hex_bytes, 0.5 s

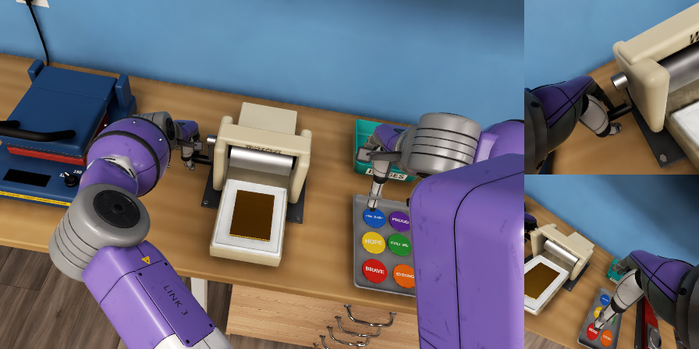R 245 528 410, 0 100 0, 13 0 99, 96, tips 15 -12 123, 21 106 124, 4 106 125, -13 107 122. L -75 763 606, 17 98 -3, -13 0 -99, 18, tips 15 -23 124, 15 -70 126, 6 -43 74, -10 -40 66. Camera 820, 9 80 60, 99 -11 0

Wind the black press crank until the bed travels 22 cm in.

8008008008008008000008008008008008008008008008008008008008097F08BA800800800F008027C180080986C802800800800800800800
